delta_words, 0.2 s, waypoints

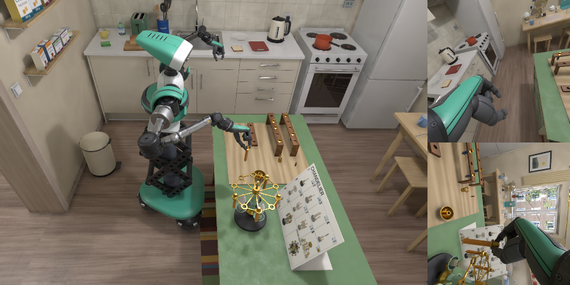R 203 955 1011, 41 73 -55, 86 -10 51, 1, tips 16 35 124, 17 58 125, 6 45 63, -10 43 56, -22 41 51. L 72 898 1839, 14 97 -22, -85 0 -53, 16, tips 15 -25 124, 15 -69 126, 6 -43 74, -10 -40 66, -22 -39 59. Base. Camera 1278, 3 68 73, 100 -4 0

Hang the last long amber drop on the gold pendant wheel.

R left 11 up 19 near 49 ccw 1 close 1t502516494i502484494r500500500l500500500 L right 0 open 1t500501500i499500500m500500500r500500500l500500500 B500500500
